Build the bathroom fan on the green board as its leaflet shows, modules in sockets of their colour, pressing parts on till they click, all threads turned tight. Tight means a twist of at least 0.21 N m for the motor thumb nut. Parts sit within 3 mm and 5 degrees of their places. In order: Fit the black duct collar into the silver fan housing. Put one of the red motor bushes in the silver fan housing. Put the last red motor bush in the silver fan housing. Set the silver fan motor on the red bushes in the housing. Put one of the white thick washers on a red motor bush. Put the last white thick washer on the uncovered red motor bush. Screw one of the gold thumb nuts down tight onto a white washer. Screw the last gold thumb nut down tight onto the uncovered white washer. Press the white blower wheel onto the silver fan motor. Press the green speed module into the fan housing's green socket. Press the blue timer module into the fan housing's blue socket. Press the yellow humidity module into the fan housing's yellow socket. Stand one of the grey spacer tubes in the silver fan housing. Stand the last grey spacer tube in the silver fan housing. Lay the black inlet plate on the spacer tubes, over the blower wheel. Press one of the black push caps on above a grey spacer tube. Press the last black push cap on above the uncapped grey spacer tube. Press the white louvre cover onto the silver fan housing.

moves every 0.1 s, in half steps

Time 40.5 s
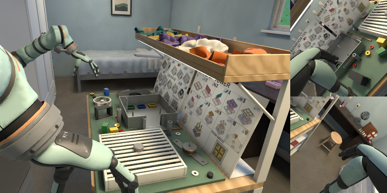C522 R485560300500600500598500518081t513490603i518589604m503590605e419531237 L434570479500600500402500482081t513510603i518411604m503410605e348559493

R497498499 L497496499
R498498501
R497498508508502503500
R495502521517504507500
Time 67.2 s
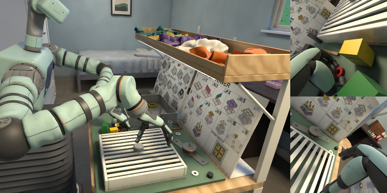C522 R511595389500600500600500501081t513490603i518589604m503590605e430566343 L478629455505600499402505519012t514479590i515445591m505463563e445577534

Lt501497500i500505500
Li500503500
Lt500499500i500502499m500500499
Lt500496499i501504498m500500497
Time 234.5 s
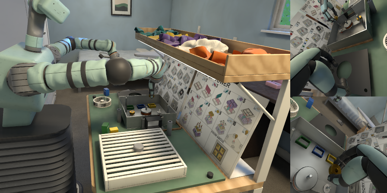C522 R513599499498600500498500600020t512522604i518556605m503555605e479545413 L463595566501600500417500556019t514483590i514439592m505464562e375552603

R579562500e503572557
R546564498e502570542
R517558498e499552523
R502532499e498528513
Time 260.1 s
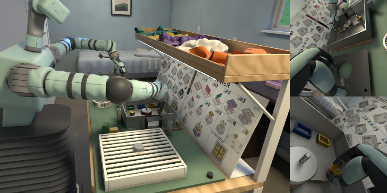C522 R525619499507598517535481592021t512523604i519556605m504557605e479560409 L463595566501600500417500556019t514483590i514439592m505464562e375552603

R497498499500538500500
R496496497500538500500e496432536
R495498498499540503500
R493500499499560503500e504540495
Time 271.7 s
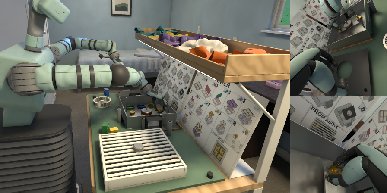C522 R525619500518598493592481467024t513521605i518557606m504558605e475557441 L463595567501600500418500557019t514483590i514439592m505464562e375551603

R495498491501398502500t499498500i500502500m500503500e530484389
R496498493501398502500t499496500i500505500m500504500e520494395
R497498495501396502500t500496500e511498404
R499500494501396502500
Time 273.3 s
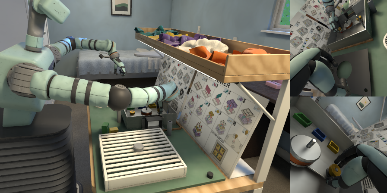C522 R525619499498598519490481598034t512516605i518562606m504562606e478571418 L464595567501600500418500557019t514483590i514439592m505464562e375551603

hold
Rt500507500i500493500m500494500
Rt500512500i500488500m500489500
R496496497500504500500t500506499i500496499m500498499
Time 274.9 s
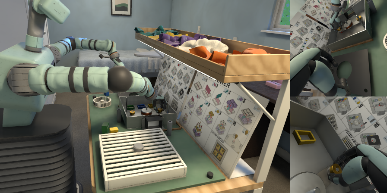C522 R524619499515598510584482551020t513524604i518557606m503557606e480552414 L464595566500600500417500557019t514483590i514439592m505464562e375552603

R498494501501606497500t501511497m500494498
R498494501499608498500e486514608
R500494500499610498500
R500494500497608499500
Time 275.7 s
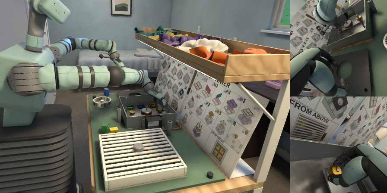C522 R525619500515598488574481436020t512523604i518555605m504557605e469561454 L464595567500600500418500557019t514483590i514439592m505464562e375552603

R495494494
hold
Rt501513497
R495496496500498500500t501506498i500497499m500498499
R495494494501492502500t500499500i500501500m500501500
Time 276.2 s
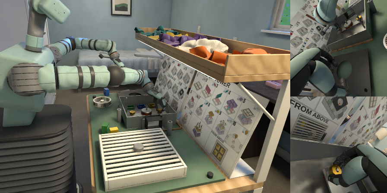C522 R525619500515598488575481437021t512523604i518555605m504557605e469561454 L464595567501600500417500557019t514483590i514439592m505464562e375551603

R495494494499464503500e524480458
R495496494500426500500t499498500i500501500m500502500e543470414
R495498491500404500500t499498500i500502500m500502500e546476388
R495498491501398502500t499497500i500503500m500504500e537486384
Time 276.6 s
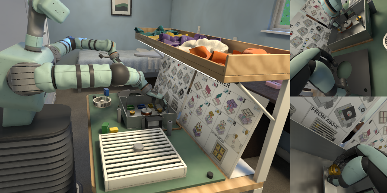C522 R525619499519598495596480478026t512520604i518558606m504559605e476556437 L463595567501600500418500557019t514483590i514439592m505464562e375551603

R496498493501398502500t500496500i500505500e525494388
R497498495501396502500e515498398
R497498495501396502500t501498500i499502500
R496500493501394502500e500480444
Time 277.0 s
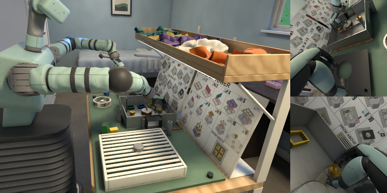C522 R524619499516598509584482551033t512517604i518562606m504562605e480554415 L464595567501600500417500556019t514483590i514439592m505464562e375552603

R499498494501412502500e497458486
R503492496503440501500
R504492498504458500500
R502494499504464500500
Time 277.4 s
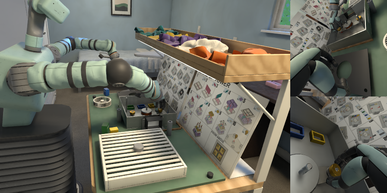C522 R525619499509598516548482586033t512516604i517562606m504562605e479547414 L463595567501600500417500557019t514483590i514439592m505464562e375552603

R498496496502464499500
R499496494500456500500
R502496495498432501500
R501498497501418502500
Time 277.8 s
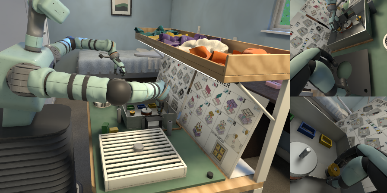C522 R525619499503599517514483598033t512516604i517562606m504562605e479565411 L463595566501600500417500556019t514483590i514439592m505464562e375552603

R497500499505446502500
R493498499502482499500
hold
R496494497500500500500
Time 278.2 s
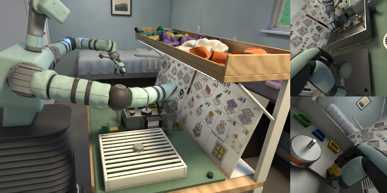C522 R525619499498598519490481598033t512516604i517562606m504562605e478570417 L464595567501600500418500557019t514483590i514439592m505464562e375551603

R499496498
R499498498
Rt500504500i500496500m500497500
Rt500510500i500490500m500491500
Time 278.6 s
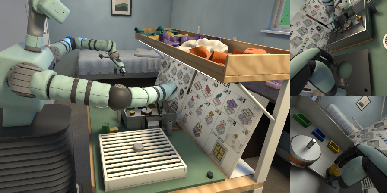C522 R525619499498598519490481598032t513517604i517561606m504562605e478570418 L464595567500600500418500557019t514483590i514439592m505464562e375552603

R496496497500504500500t500503500i500497500m500498500
R496496497500508500500t501506499i500496499m500499500
R498498496500518500500t501509498i500494498m500499499
R498498496499542498500t501511497i500493498
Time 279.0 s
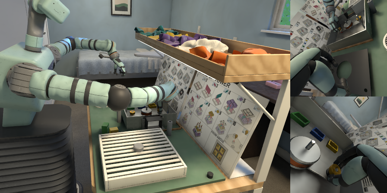C522 R525619499499598519497481598023t513522604i518557605m504558605e479570415 L463595567501600500418500557019t514483590i514439592m505464562e375551603

R496496497499560498500t501512497i500491498m500496499
R495496498502556499500t501513497m500496499
R496496500502544499500i499490497e503434501
R497496499500538500500
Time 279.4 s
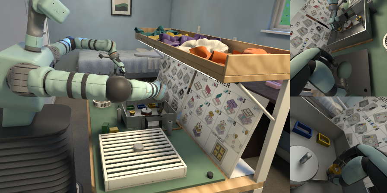C522 R525619499507598517535481592021t512523604i519556605m504557605e479557409 L463595566501600500417500557019t514483590i514439592m505464562e375552603

R497496499501538502500
R496498497501538502500
R492500497498550501500e502518499
R495498498500576500500
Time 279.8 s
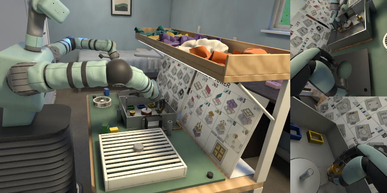C522 R524619499511599513562483577020t511524604i518556605m504558605e479549413 L463595567501600500417500557019t514483590i514439592m505464562e375552603

R500494500503598496500t504511497m500494498
R500494500501606497500
R501496502501608497500
R500496500499610498500e479514619
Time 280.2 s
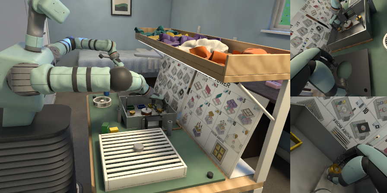C522 R525619499518598503598482512020t514523604i518556605m503556605e479555425 L463595567501600500417500557019t514483590i514439592m505464562e375552603

R500494500497608499500
R500496500497604499500
R499496498497590499500t500513496i499493498m500498499
R496496497497554499500
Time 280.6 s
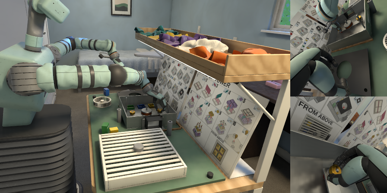C522 R525619500515598489579481442020t513522604i518555605m503556605e470560451 L463595567500600500418500557019t514483590i514439592m505464562e375551603

hold
hold
Rt501512497m501496499
R495494494500494500500t500506498i500497499m500498499
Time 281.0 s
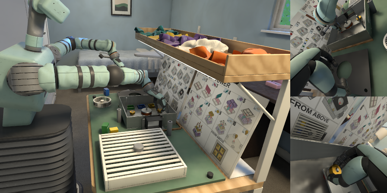C522 R525619500514598487575481436020t513523604i518555605m503557605e468562455 L464595566501600500418500557019t514483590i514439592m505464562e375551603

R495496496500482500500t499500500i500499500m499500500
R497496495500450500500t500499500i500501500m500501500
R495496491500416500500t500498500i500501500m500502500e549470398
R494496489501400502500t499498500i500503500m500503500e545474382
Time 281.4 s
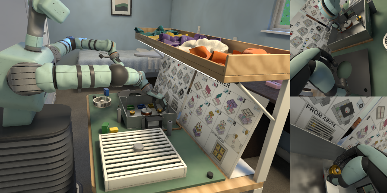C522 R525619500519598493592480467024t514520604i518557605m503558605e475557441 L463595567501600500418500557019t514483590i514439592m505464562e375551603

R495498491501398502500t498498500i500504500m500504500e532486384
R497498495501396502500t499497500e521496392
R497498495501396502500i500502500
R496498493501396502500i500502500
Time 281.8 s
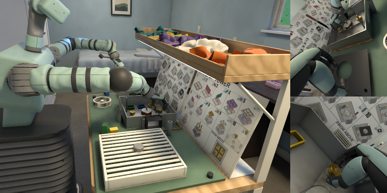C522 R525619499518598507589481541031t513518604i518560605m503562605e480555417 L464595566501600500418500557019t514483590i514439592m505464562e375552603

R495498494500398504500e499466462
R497496495502422504500t500499500e496450500
R503490496504450500500
R504494498504462498500
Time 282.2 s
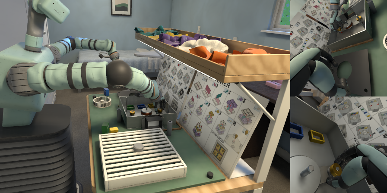C522 R524619499510598515552483584033t513517604i518562605m503562605e479547413 L463595566501600500417500556019t514483590i514439592m505464562e375551603

R502496499504464498500m500501500
R498496496503462501500
R500496496500448500500
R503496496498422501500
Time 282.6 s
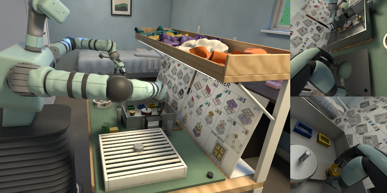C522 R525619499506598517529482594033t512516604i518562605m503563605e479562410 L464595566501600500417500557019t514483590i514439592m505464562e375552603

R498498496503426501500
R495500498504460500500
hold
hold
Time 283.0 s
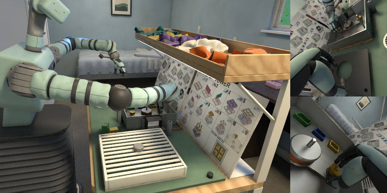C522 R525619499498598519490481598033t512516604i518562605m503563605e478571418 L464595567501600500418500557019t514483590i514439592m505464562e375551603

hold
hold
Rt500503500i500498500m500498500
R497496499500504500500t500508500i500492500m500492500
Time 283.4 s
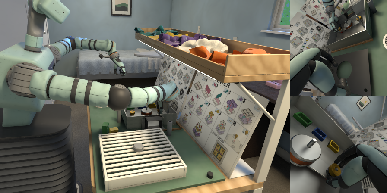C522 R525619499498598519490481598031t513518604i518561605m503562605e478571418 L464595567501600500418500557019t514483590i514439592m505464562e375551603

R496496497500508500500t500511500i500489500m500489500
R496496497500516500500t500503500i500498500m500499500
R496496497500538500500t501507498i499497498m500501499
R496498497500560500500t502512496i499494497m501499498
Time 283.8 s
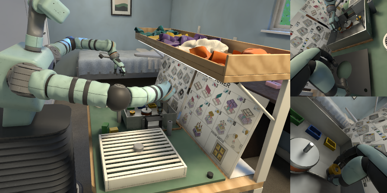C522 R525619499502598518512482598023t512522604i518557605m503558605e479568413 L463595566501600500418500557019t514483590i514439592m505464562e375551603

R495496498502556499500t502513496i499493498
R495494498502544499500i500491498m500496499e504434498
R496496500500540500500
R496496500500538500500
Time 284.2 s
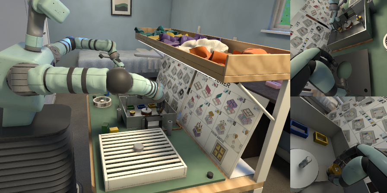C522 R525619499509598516544481588021t511523604i518557605m503556604e479553411 L464595566501600500417500557019t514483590i514439592m505464562e375551603

R495496498501536502500t503512497i499491498
R493498499499546503500e501510502
R494498501498570501500
R497496499501592497500
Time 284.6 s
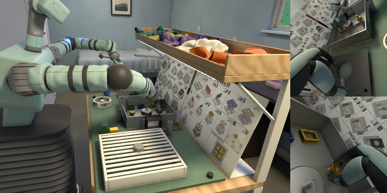C522 R524619499513599511577483561020t511524604i518557605m503557605e479550413 L464595566500600500418500557019t514483590i514439592m505464562e375552603

R498494501503604496500
R499494503501610497500
R499494503499610498500
R499496503497608499500t504512497m500498500e469520627
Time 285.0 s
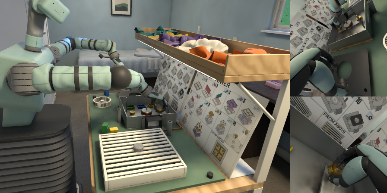C522 R525619499518598498597482486021t511523604i518556605m503556604e478556430 L463595567501600500417500557019t514483590i514439592m505464562e375551603

R501496502497604499500
R500494500497596499500
R497496499497562499500
R494496497498524501500
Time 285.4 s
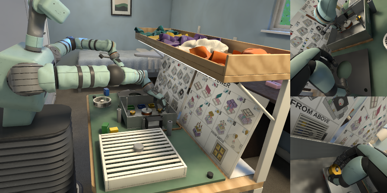C522 R525619500515598488575481437021t511523604i518556605m503556605e469561453 L464595567500600500418500557019t514483590i514439592m505464562e376552603

hold
Rt505511497i499493498m501499499
Rt504508498i499494498m501500499
hold
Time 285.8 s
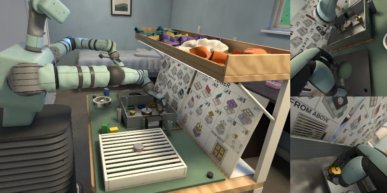C522 R525619500514598488575481436021t513523604i518557605m504557605e469561454 L464595567501600500418500557019t514483590i514439592m505464562e375551603

hold
R495494494t502508498m500499500
hold
R495494496
Rt501507498
hold
R496494497500498500500t500504499i500496499
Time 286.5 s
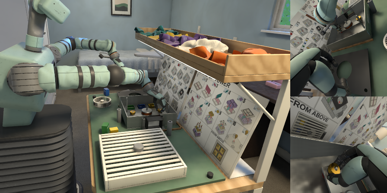C522 R525619499514598487575481436021t514523604i518558605m504556605e469561454 L464595567501600500418500557019t514483590i514439592m505464562e375551603

R495494496500492500500t500501500i500499500
R495494496502472499500t500499500i500501500m500501500
R495496496502436499500t500498500i500501500m500502500
R496496493500408500500t500497500i500502500m500503500e544472394
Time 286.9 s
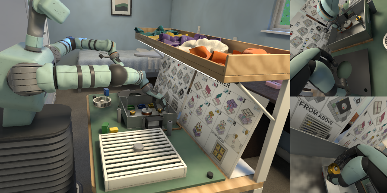C522 R525619499517598492588481457024t514522604i518560606m503558605e474558444 L463595567501600500418500557019t514483590i514439592m505464562e375551603

R496496493500398500500t500497500i500502500m500503500e536480387
R496496493501398502500t500497500i500503500m500503500e525490388
R497498495501398502500t500497500i500501500e515498395
R499498494501396502500
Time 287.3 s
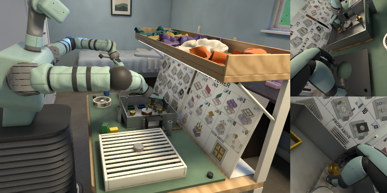C522 R524619499518598505593481530031t514519604i518563606m503561605e479554420 L463595566501600500417500556019t514483590i514439592m505464562e375551603

R499500494502396504500e503486436
R499498494504408503500e499460476
R500494496503434501500
R503490496502456499500
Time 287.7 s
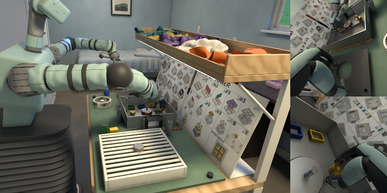C522 R524620498510598514555483582033t514517604i518563606m503563605e479547413 L464595566500600500417500557019t514483590i514439592m505464562e375552603

R502492499504466498500m501498499
R500494500502466499500
R498498496501462502500t499499500m500500501
R502498495500440500500m500501501
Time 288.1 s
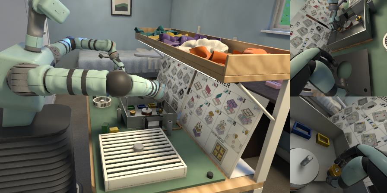C522 R524619499506598517532482593032t514517604i518562606m504561605e480557409 L463595566501600500418500557019t514483590i514439592m505464562e375552603

R503496496500416500500
R498498496503434501500
R495498498503472501500
R495496498
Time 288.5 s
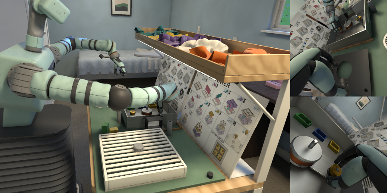C522 R525619498498598519490481598033t513517604i518562606m504562605e479570417 L464595567500600500418500557019t514483590i514439592m505464562e375552603

hold
hold
hold
R498498501
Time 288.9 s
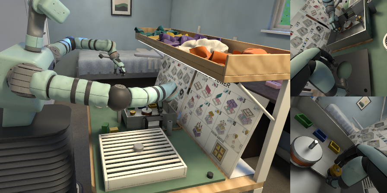C522 R525619498498598519490481598033t513517604i518562606m504562605e479570417 L463595566501600500418500557019t514483590i514439592m505464562e375552603

R500498500
R500496500
hold
hold
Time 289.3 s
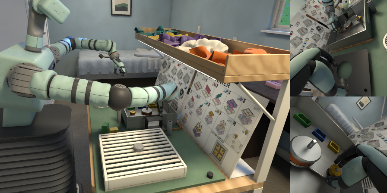C522 R525619499498598519490481598033t513517604i518562606m504562605e479570418 L463595566501600500418500557019t514483590i514439592m505464562e375552603

Rt499500500i500498500m499499500
R498498496502502499500t499506500i500492500m499493500
R499498498502508499500t499511500i500489500m500489500
R499496498500516500500t500504500i500497499m500499500
R498496496498540501500t501507498i500495498m500499499
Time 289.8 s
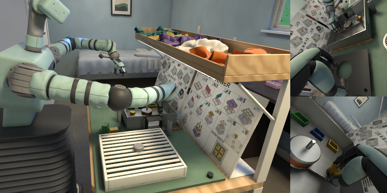C522 R525619499499598519496481598023t512521605i518556606m503556606e479570416 L464595566501600500418500557019t514483590i514439592m505464562e375552603

R496498497499560498500t502513496i499493497m500498498
R495496498502556499500i499492498
R495494498502544499500t502513497i499490498m500497499e504438498
R496496500500538500500
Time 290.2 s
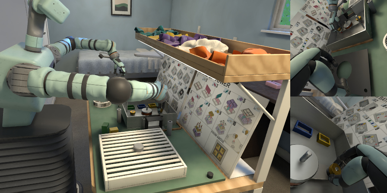C522 R525619499507598517534482592021t512523604i518556605m503556605e480558409 L463595566501600500417500557019t514483590i514439592m505464562e375552603

R496496500500536500500
R495496498501536502500
R492498497501544502500
R493498499500568500500e504546495
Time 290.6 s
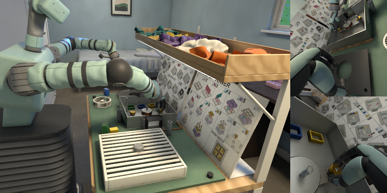C522 R525619499511598514559482578021t511523604i518556606m503557605e479547414 L464595567501600500418500557019t514483590i514439592m505464562e375552603

R498496501501592497500
R498496501501604497500t504511497m501495498
R499496503499608498500e492518597
R499496503499608498500
